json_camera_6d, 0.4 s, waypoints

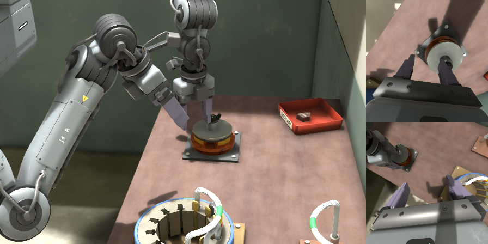R -30 -30 1041, 46 61 64, 48 43 -76, 94. L 31 -3 1289, 3 87 50, 88 -26 40, 61. Base. Camera 740, -3 -87 -50
{"right": {"position": [-0.030, -0.030, 1.041], "rotation": [0.745, -0.661, 0.096, 0.482, 0.433, -0.762], "gripper": 0.094}, "left": {"position": [0.031, -0.003, 1.289], "rotation": [-0.477, -0.423, 0.771, 0.878, -0.263, 0.399], "gripper": 0.061}, "base": [0.000, 0.000, 0.000]}

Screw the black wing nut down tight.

{"right": {"position": [-0.030, -0.030, 1.042], "rotation": [0.745, -0.660, 0.097, 0.482, 0.433, -0.762], "gripper": 0.094}, "left": {"position": [0.043, -0.020, 1.318], "rotation": [-0.479, -0.424, 0.768, 0.877, -0.262, 0.402], "gripper": 0.061}, "base": [0.000, 0.000, 0.000]}
